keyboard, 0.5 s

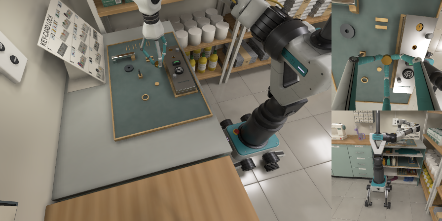R -75 532 604, 0 100 0, 98 0 -19, 29, tips 0 -21 199, 17 11 199, -19 10 199. Base. Camera 1466, -6 84 53, 100 7 0

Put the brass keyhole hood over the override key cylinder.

> d32 r6 w66 e19 l1 x15
